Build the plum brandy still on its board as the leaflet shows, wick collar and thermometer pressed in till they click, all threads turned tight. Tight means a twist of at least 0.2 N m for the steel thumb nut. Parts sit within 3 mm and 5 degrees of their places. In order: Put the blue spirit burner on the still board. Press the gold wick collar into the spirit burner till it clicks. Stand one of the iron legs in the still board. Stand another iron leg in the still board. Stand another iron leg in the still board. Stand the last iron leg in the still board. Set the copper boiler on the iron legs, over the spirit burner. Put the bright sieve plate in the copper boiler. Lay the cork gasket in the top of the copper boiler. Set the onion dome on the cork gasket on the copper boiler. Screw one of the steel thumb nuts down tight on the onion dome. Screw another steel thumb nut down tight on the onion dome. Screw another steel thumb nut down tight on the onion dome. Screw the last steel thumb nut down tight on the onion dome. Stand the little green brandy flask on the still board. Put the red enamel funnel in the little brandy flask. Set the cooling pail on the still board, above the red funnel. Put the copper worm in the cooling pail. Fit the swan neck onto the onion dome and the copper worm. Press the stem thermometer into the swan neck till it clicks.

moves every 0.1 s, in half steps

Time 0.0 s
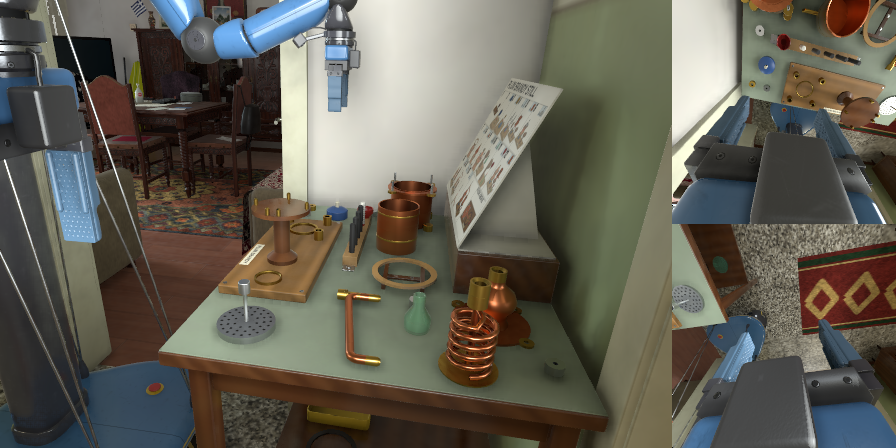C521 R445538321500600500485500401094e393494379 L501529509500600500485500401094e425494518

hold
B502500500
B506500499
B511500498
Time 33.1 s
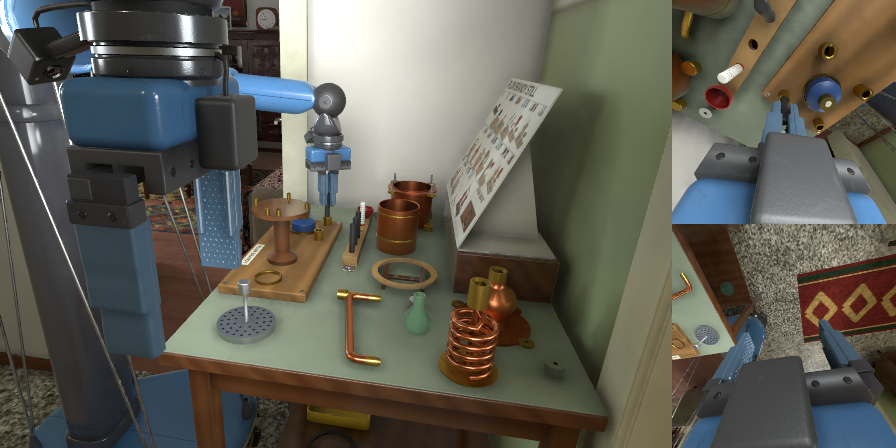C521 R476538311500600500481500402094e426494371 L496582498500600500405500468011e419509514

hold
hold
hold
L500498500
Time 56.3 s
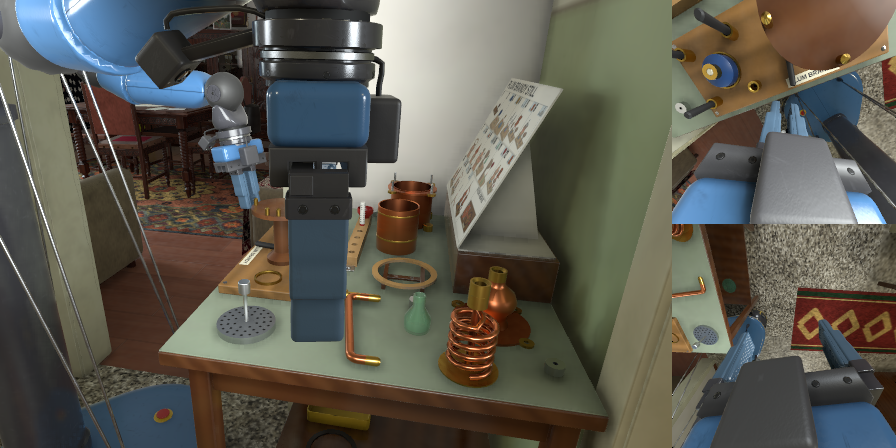C521 R496538315500600500506500400094e433494361 L457577470522597491435508424021e371508504

L528522472481464475500
L528518474479464477500
L526514478479468479500
L523510479481474481500
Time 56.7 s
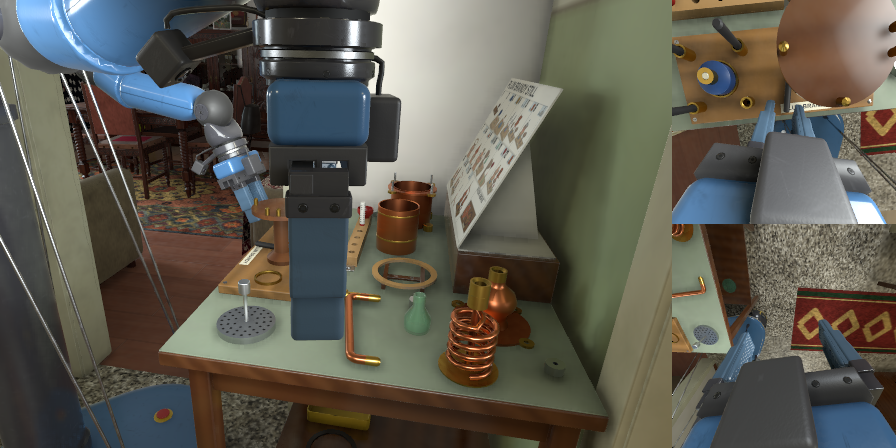C521 R496538315500600500506500400094e433494361 L463581465541590485458504409027e369507507

L516504484484482485500
L510500489489488490500
L505500495495494495500
L502500498
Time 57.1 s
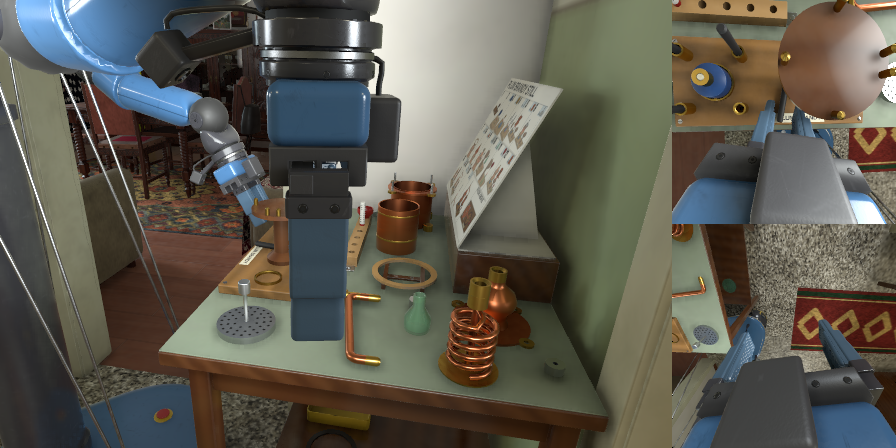C521 R496538315500600500506500400094e433494361 L465581463548586482465500406027e369507507

hold
hold
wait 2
L502516498
L505536497
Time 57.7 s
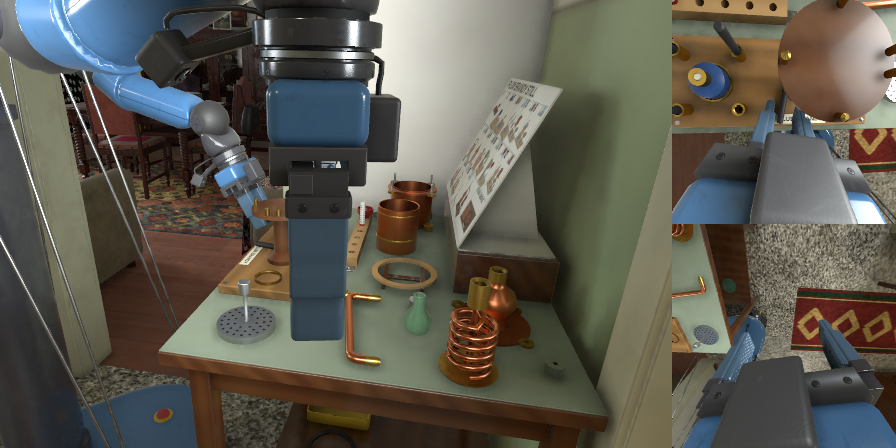C521 R496538315500600500506500400094e433494361 L465584462548586482465500406027e369507507

L505542497
L502542498
L500536500
L498528500
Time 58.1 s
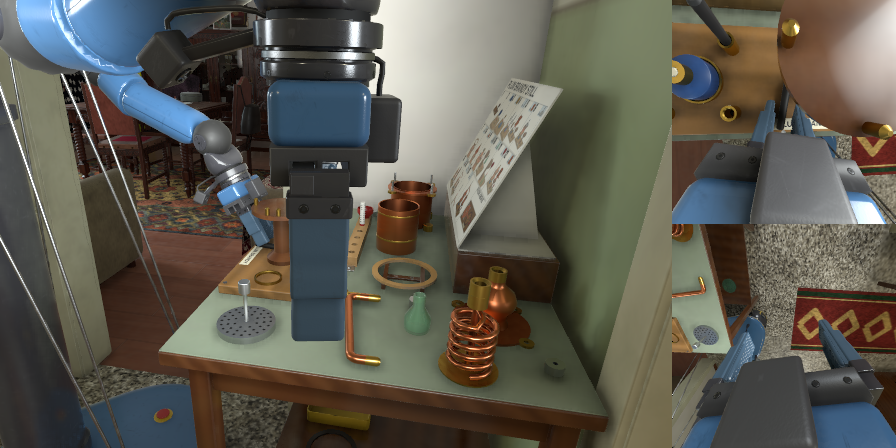C521 R496538315500600500506500400094e433494361 L466592462547586482465500406027e373508505

L498516500
hold
hold
L500500500500502500494
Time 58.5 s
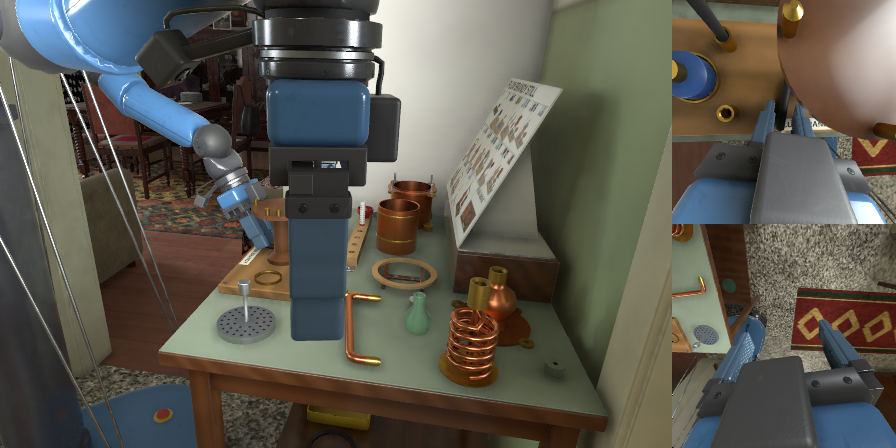C521 R496538315500600500506500400094e433494361 L466594462548586482465500406027e374508505

hold
hold
hold
L500498500500500500494
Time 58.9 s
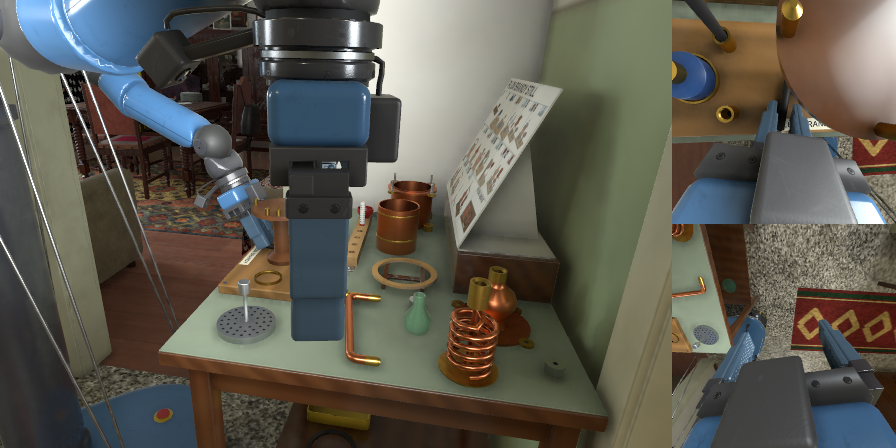C521 R496538315500600500506500400094e433494361 L466594462547586482464500407015e374508505

hold
L500500502500500500495
hold
L498500500500500500496
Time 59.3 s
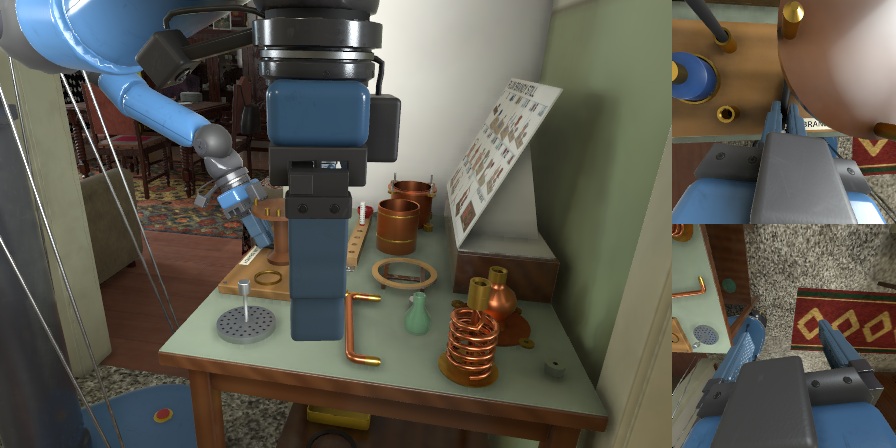C521 R496538315500600500506500400094e433494361 L466594462547586482464500407011e373508505

hold
L500500500
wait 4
L502500500
hold
hold
hold
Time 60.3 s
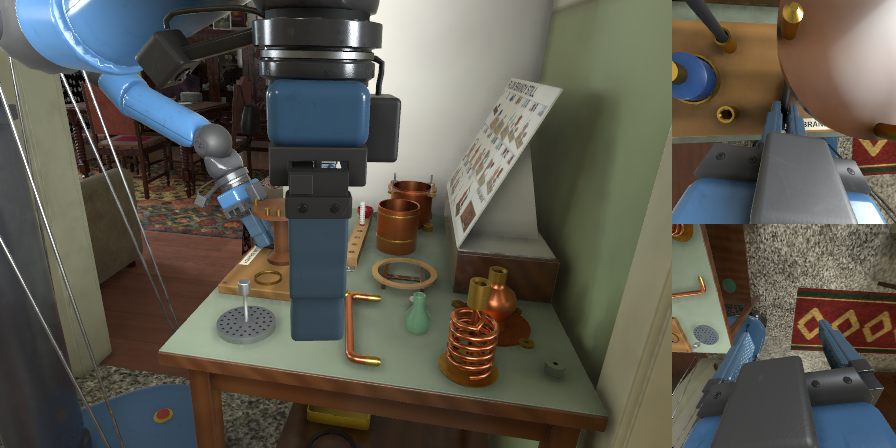C521 R496538315500600500506500400094e433494361 L466594462547586482464500407011e374508505

L500480500
L500460502498496502500
L497450520481478507500
L492450537462458513500
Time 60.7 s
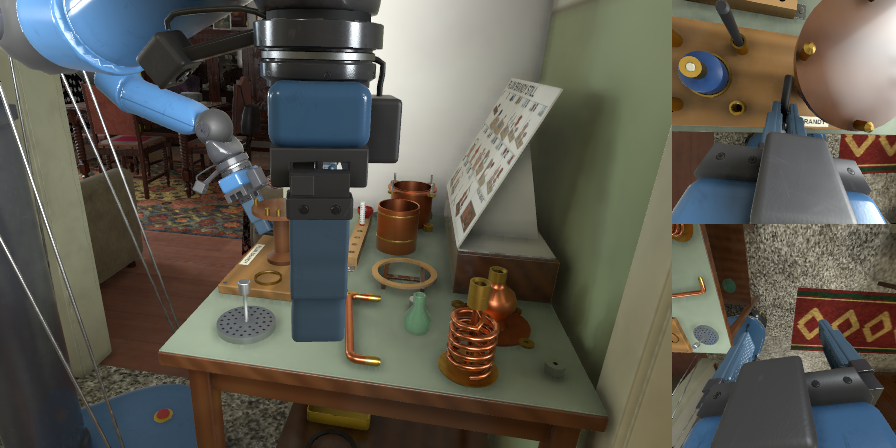C521 R496538315500600500506500400094e433494361 L465585465546586478475489404011e370508506

L494454540451446515500
L499460536449442517500
L502470531449442519500
L502478525448442521500
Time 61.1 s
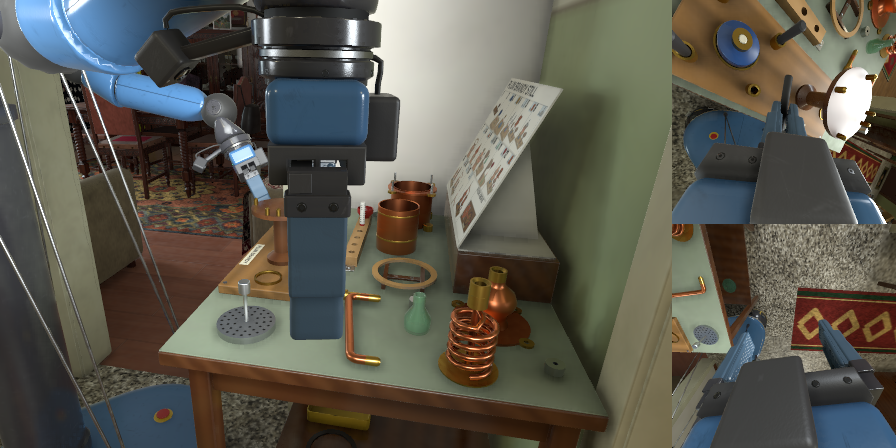C521 R496538315500600500506500400094e433494361 L465578472547581466521452415011e362506502

L501484520448442525500
L501486518448446527500
L500488514449448529500
L500490512449450529500
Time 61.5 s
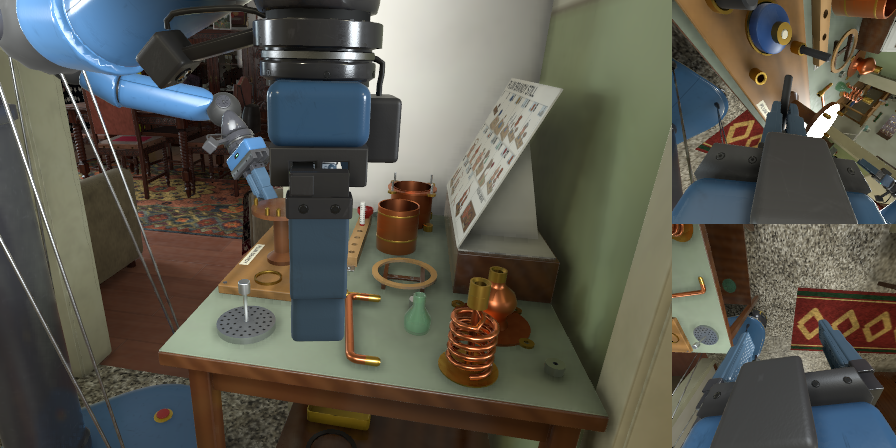C521 R496538315500600500506500400094e433494361 L465575476547575454561435456011e362506496

L499490510449452531500
L497490508449454533500
L499492506448458535500
L501494506446460535500
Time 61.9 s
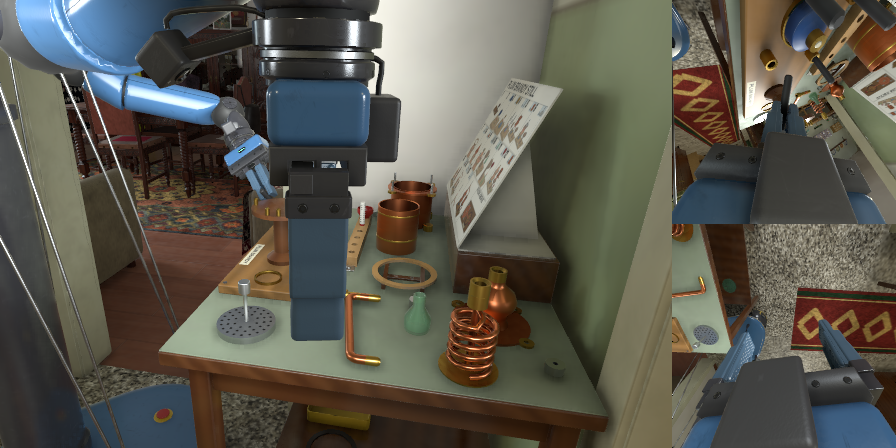C521 R496538315500600500506500400094e433494361 L465573478547566441584446506011e364506493

L505496507446460537500
L507500507448462539500
L509504509452464537500
L510506512457468534500
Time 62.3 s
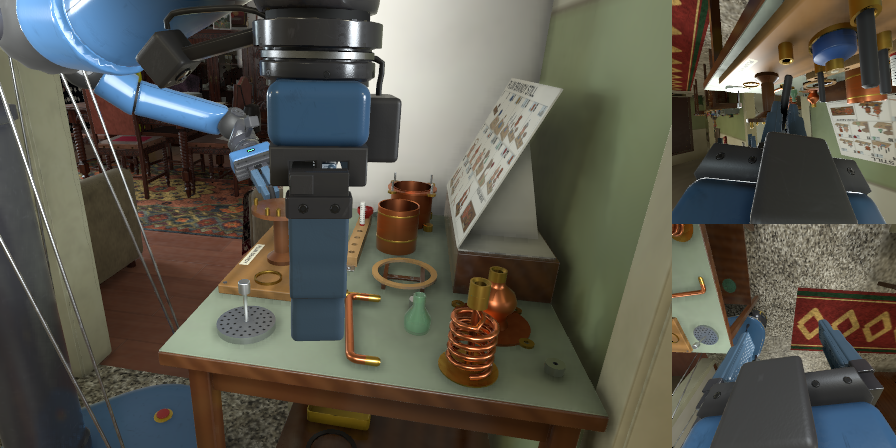C521 R496538315500600500506500400094e433494361 L467573480548555431587481546011e370508492

L509506509466476527500
L507506507477482521500
L504504503488490510500
L502500500497498504500
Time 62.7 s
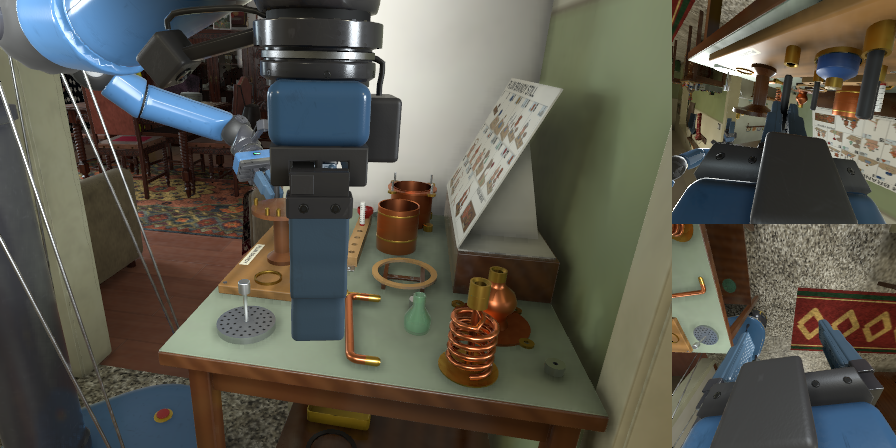C521 R496538315500600500506500400094e433494361 L468574481549550429582500557011e374508493

L500500500
hold
hold
hold
L500512500
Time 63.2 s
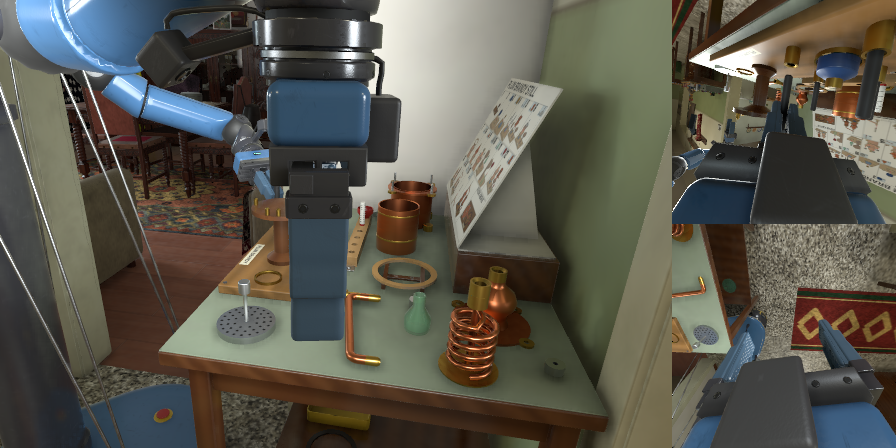C521 R496538315500600500506500400094e433494361 L468574481549550429583500556011e375508493

L500526500500498498500
L500528500
L500526502
L500526502
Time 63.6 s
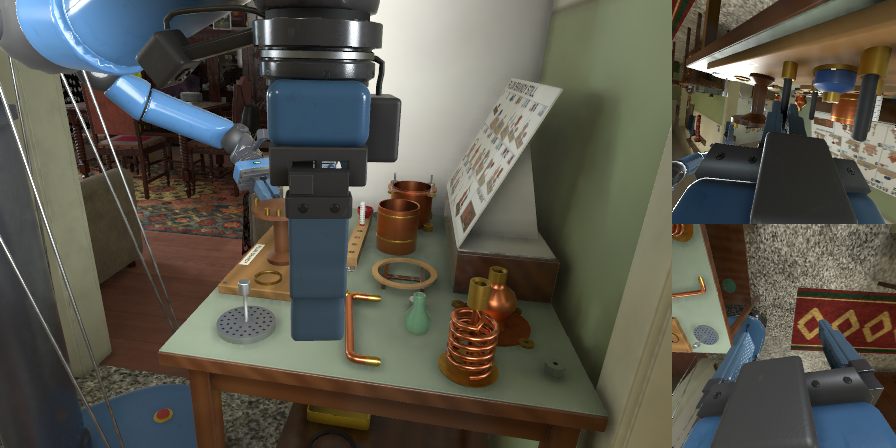C521 R496538315500600500506500400094e433494361 L468580481550550429582499557011e377509494

L500524500
L500514500
hold
hold
L498500500500500500511
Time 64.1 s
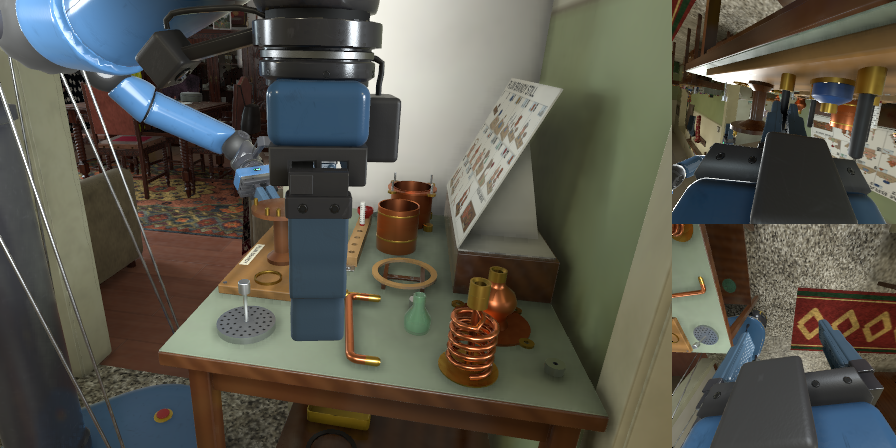C521 R496538315500600500506500400094e433494361 L468583481550550429582499557011e379509495

hold
hold
hold
hold
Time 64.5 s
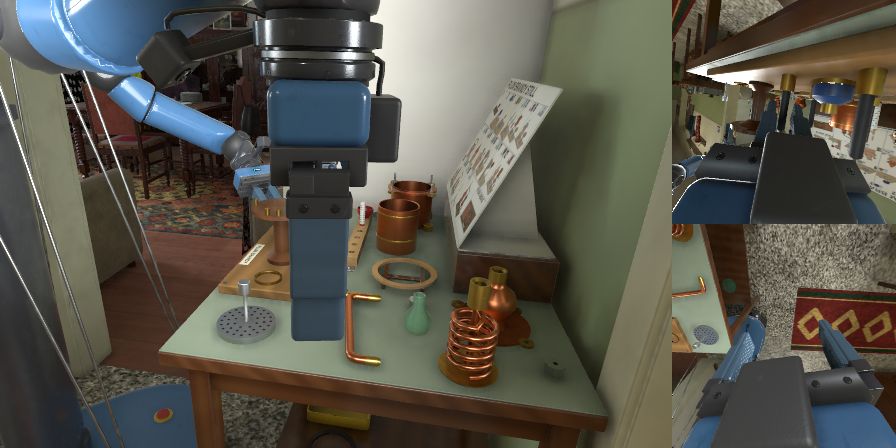C521 R496538315500600500506500400094e433494361 L468583481550550429582499557022e379509495

hold
L500488500
L500468500
L504446503506504503500
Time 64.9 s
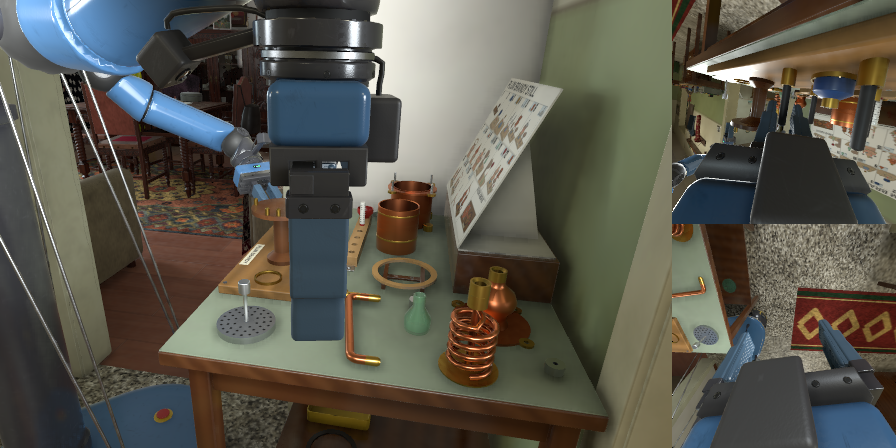C521 R496538315500600500506500400094e433494361 L468580481550550429582499557022e377509494

L511432508511512508500
L526426516519518511512
L545432527524522514500
L560440535528524516500
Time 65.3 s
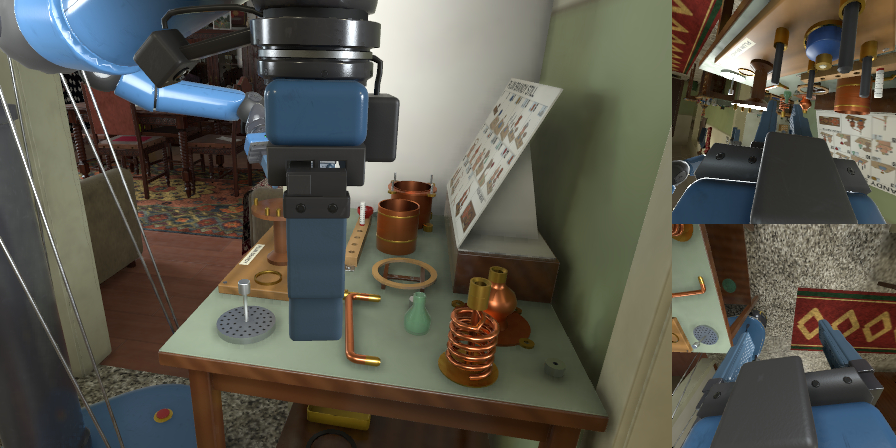C521 R496538315500600500506500400094e433494361 L473565484537563432588499547022e380509496

L571446541530524515500
L575450541530524513500
L576454544531526511500
L578456546533526509500
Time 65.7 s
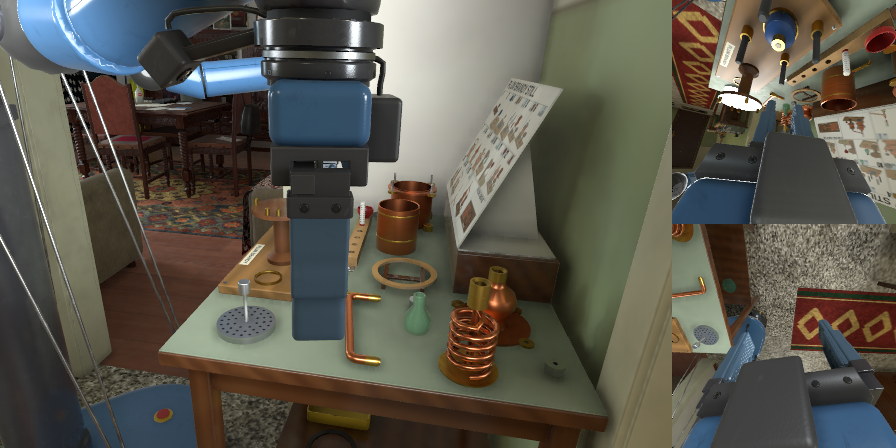C521 R497538315500600500506500400094e433494361 L490554494518580443596499529032e403508503

L582458549535526509500
L583460551535526507500
L587460551536526505500
L589462552536528503500
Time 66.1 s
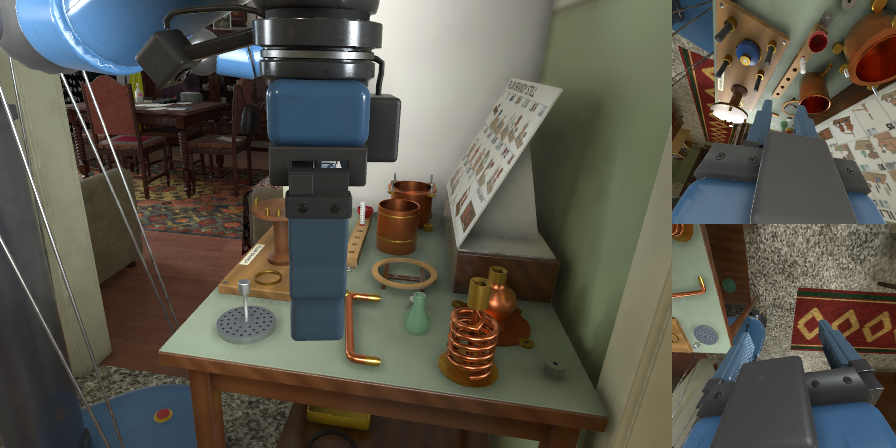C521 R496538315500600500506500400094e433494361 L508545504504593464600500509034e428499508

L591462554536528501500
L589464554535526499500
L584466549533524497500
L569472541527520496500
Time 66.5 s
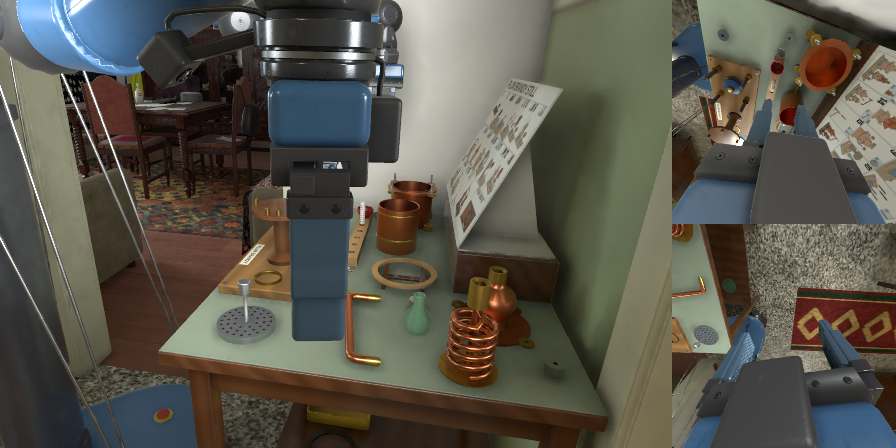C521 R496538315500600500506500400094e433494361 L528538516498599489599500489034e450483509

L550480530521514495500
L530488519513508496500
L513494508
hold
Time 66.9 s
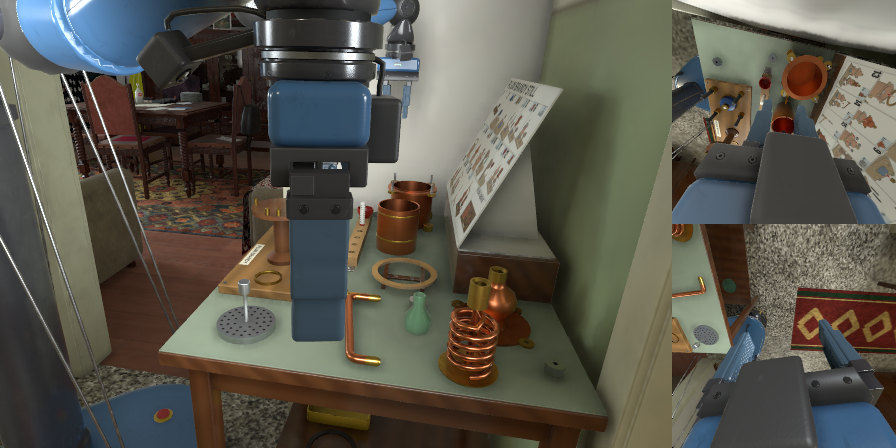C521 R496538315500600500506500400094e433494361 L535534520500600500598500482034e456476509

hold
hold
hold
hold
R500506500e500508500 L500506500e500508500
